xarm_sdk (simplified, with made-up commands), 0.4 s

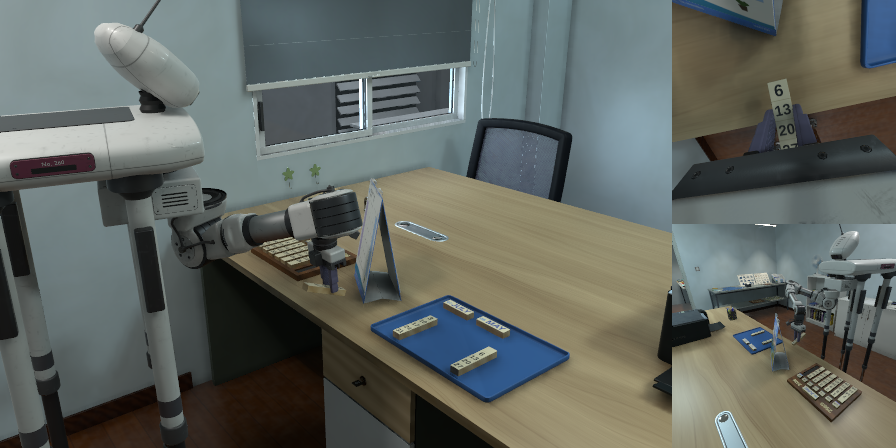R 581 89 833, 9 2 -100, 24 -97 0, 25. Base. Camera 64 -1351 1558, 33 88 -34, 93 -36 -3
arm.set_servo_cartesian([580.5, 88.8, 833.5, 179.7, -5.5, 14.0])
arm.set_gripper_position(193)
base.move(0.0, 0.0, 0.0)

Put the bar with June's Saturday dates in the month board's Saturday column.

arm.set_servo_cartesian([574.7, 211.2, 833.3, 180.1, -10.1, 14.2])
arm.set_gripper_position(147)
